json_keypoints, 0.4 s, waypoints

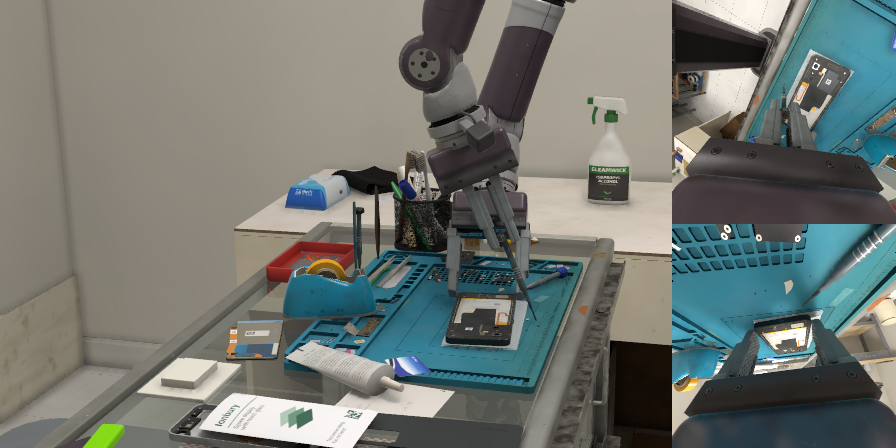R 402 75 28, -8 59 -80, -99 -14 0, 74. L 370 145 118, -36 -6 -93, 88 31 -36, 14. Base. Camera 121 1414 486, 33 -91 -26, -94 -33 -3
{"right": {"points": [411.7, 3.6, 123.5, 448.6, 81.6, 27.7, 355.2, 68.3, 27.4]}, "left": {"points": [412.9, 151.5, 230.1, 384.5, 149.9, 112.3, 354.8, 139.6, 124.4]}, "base": [0.0, 0.0, 0.000]}

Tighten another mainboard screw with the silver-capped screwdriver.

{"right": {"points": [411.7, 3.8, 123.7, 445.5, 81.2, 27.8, 358.4, 68.8, 27.5]}, "left": {"points": [412.6, 151.4, 228.5, 378.2, 147.7, 113.2, 360.6, 141.5, 120.3]}, "base": [0.0, 0.1, 0.000]}
